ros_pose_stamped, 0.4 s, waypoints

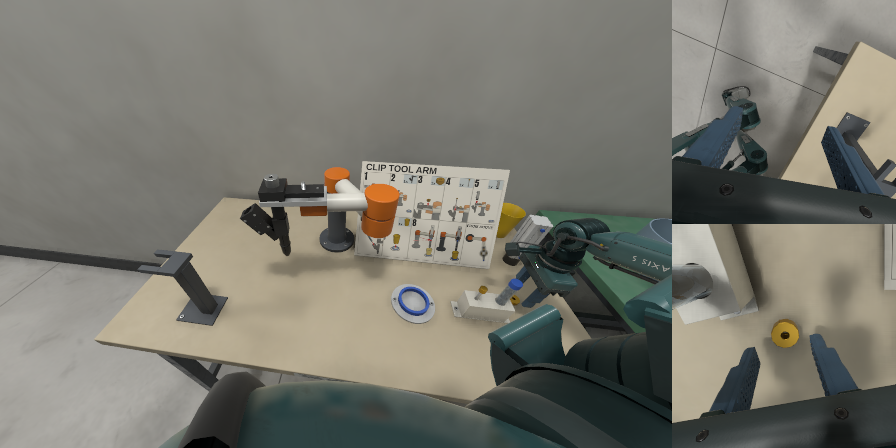R 227 -603 51, 0 0 -100, 86 -51 0, 50. L 350 381 295, 0 -1 -100, 94 -33 1, 78. Base. Head -22 41. Camera 108 -32 566, 70 -28 -65, -37 -93 0
right_pose: {position: {x: 0.2268, y: -0.6033, z: 0.0506}, orientation: {x: -0.869, y: -0.494, z: -0.001, w: 0.002}}
right_gripper: {position: 0.0498}
left_pose: {position: {x: 0.3496, y: 0.3805, z: 0.2954}, orientation: {x: 0.816, y: 0.579, z: 0.000, w: 0.003}}
left_gripper: {position: 0.0779}
base: {forward: 0.0000, left: 0.0000, turn_left: 0.000}
head: {pan: -0.383, tilt: 0.712}

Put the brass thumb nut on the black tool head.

right_pose: {position: {x: 0.2307, y: -0.6001, z: 0.0175}, orientation: {x: -0.871, y: -0.491, z: 0.000, w: 0.003}}
left_pose: {position: {x: 0.3495, y: 0.3805, z: 0.2953}, orientation: {x: 0.816, y: 0.578, z: 0.000, w: 0.003}}
base: {forward: -0.0001, left: 0.0000, turn_left: 0.000}
